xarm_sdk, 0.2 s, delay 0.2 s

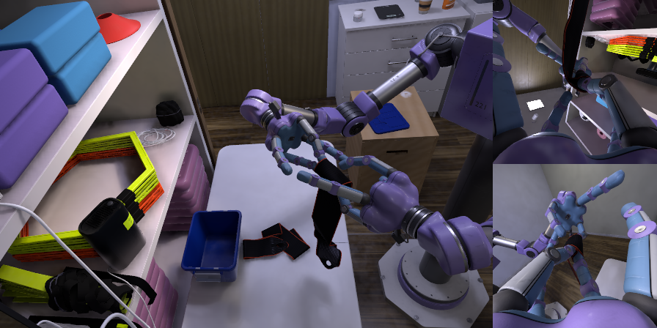R 687 -133 552, 0 99 -14, 49 -12 -86, 0, tips 0 -11 182, 116 0 177, 0 7 182, -116 0 177. L 678 -63 562, 0 -99 -14, 57 12 -81, 22, tips 0 21 179, 146 0 157, 0 -21 179, -146 0 158. Camera 1078 303 1140, -30 -66 -69, -83 54 -15
right.set_servo_cartesian([687.1, -132.5, 551.9, -99.1, -29.2, 4.3])
right.set_gripper_position(0)
right.move_thumb(0.0, -11.2, 182.2)
right.move_index(115.5, 0.0, 176.9)
right.move_middle(-0.3, 6.8, 182.3)
right.move_ring(-115.6, 0.0, 176.9)
left.set_servo_cartesian([677.6, -62.8, 562.1, -99.9, 34.7, 174.5])
left.set_gripper_position(96)
left.move_thumb(0.0, 20.7, 178.7)
left.move_index(146.1, 0.0, 157.5)
left.move_middle(0.1, -21.0, 179.2)
left.move_ring(-146.0, 0.0, 157.6)

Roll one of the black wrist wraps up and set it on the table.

right.set_servo_cartesian([686.9, -132.7, 552.0, -99.1, -29.1, 4.3])
right.move_thumb(0.0, 3.9, 173.8)
right.move_index(115.1, 0.0, 177.1)
right.move_middle(0.2, -10.7, 173.3)
right.move_ring(-115.3, 0.0, 177.0)
left.set_servo_cartesian([677.9, -62.8, 562.3, -99.9, 34.7, 174.5])
left.set_gripper_position(98)
left.move_thumb(0.0, 21.5, 178.9)
left.move_index(146.1, 0.0, 157.4)
left.move_middle(0.1, -21.4, 179.1)
left.move_ring(-146.5, 0.0, 157.6)
